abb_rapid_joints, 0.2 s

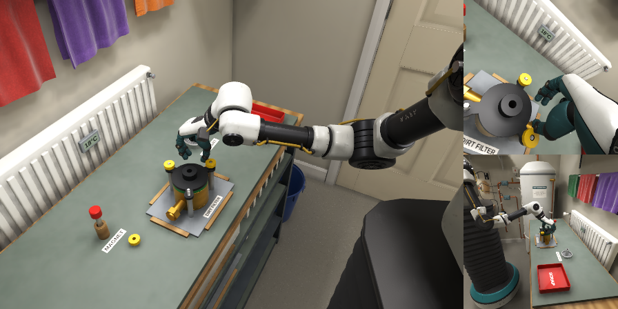R joints 4 32 101 14 -71 32, 463 -435 130, 0 0 -100, 91 -42 0, 31, tips 10 25 123, 24 71 125, 6 72 125, -10 40 66, -21 39 60. Torso joints 447. Base. Camera 336 234 756, 3 -74 -67, -100 -6 2
MoveAbsJ [3.8,32.2,101.3,13.9,-71.3,31.9], vmax, fine, tool0;
g_MoveTo 31.3;
Set_thumb [9.8,25.3,123.5];
Set_index [23.7,71.4,125.4];
Set_middle [6.4,71.6,125.0];
Set_ring [-9.7,40.1,66.1];
Set_little [-21.0,39.3,59.8];
Set_torso [447.1];
Set_base [0.0,0.0,0.0];

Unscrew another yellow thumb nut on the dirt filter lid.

MoveAbsJ [1.3,30.7,105.3,11.7,-72.9,33.5], vmax, fine, tool0;
g_MoveTo 32.7;
Set_thumb [15.9,24.0,124.5];
Set_index [23.7,71.5,125.4];
Set_middle [6.3,71.4,124.9];
Set_ring [-9.8,40.1,66.2];
Set_little [-21.5,39.6,59.7];
Set_base [0.1,0.0,0.0];
